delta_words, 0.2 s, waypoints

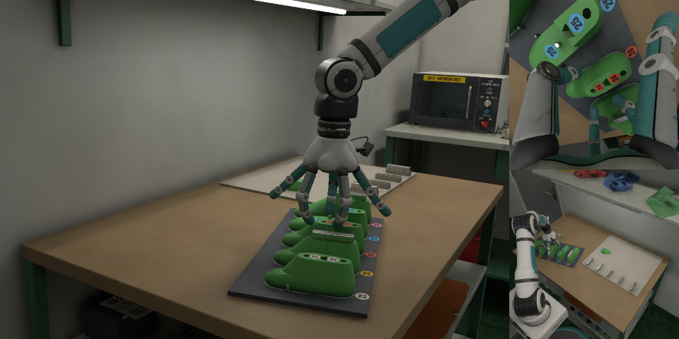R 145 306 938, -2 100 -1, -28 -1 -96, 68, tips 0 -43 147, 107 -35 134, 24 34 147, -24 34 146, -113 -37 129. Base. Camera 385, 1 23 97, 100 -3 0

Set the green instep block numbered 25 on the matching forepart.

R left 1 up 30 away 27 cw 5 open 8t500497500i504498497m502503500r498503500l500500500 B500500500
